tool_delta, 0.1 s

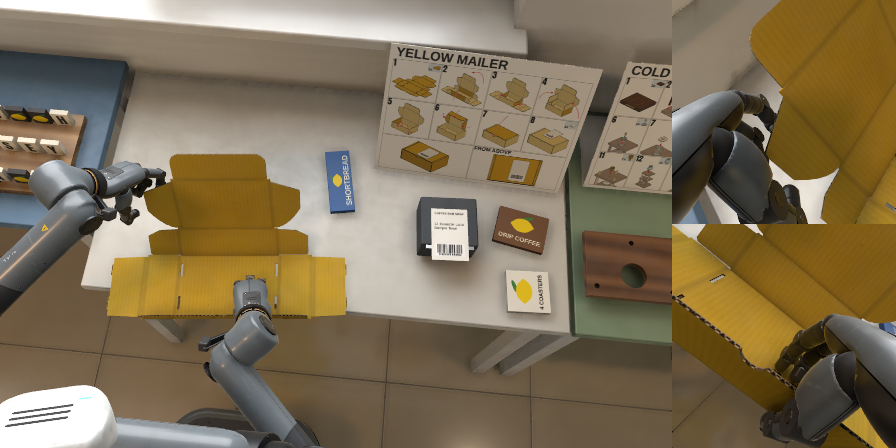R -173 1280 325, -7 100 -1, -10 0 100, 42, tips 17 17 123, 26 76 124, 6 74 123, -15 70 121. L -370 1159 508, 15 98 -16, -46 -8 -88, 29, tips 17 -16 108, 27 -78 109, 6 -44 74, -13 -40 67. Base. Camera 1298, 1 93 37, 100 -1 0

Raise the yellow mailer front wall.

R498495512504500501499t500499500i500497500m500500502r500500500 L517532496499503498499t500500500i499501500m500501501r500500500 B500500500
